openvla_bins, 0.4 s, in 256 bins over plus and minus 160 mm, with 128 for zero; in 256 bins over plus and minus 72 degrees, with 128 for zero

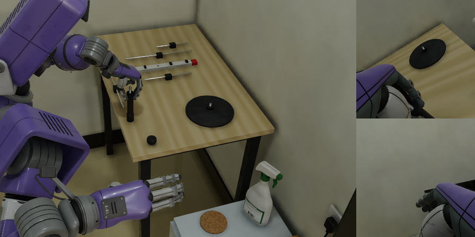R -57 127 823, 33 -5 94, 93 -17 -34, 96, tips 15 -12 123, 21 106 124, 4 106 125, -13 107 122. L -162 -77 1454, -4 76 64, -87 29 -40, 13, tips 15 -32 124, 24 -59 125, 6 -61 125, -10 -40 63. Base. Camera 997, 5 -76 -65

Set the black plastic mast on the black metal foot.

128 128 128 128 128 128 255 128 128 128 128 128 128 128 128 128 128 128 128 130 103 107 128 128 128 0 128 128 129 128 129 129 128 130 128 128 128 124 128 128 128
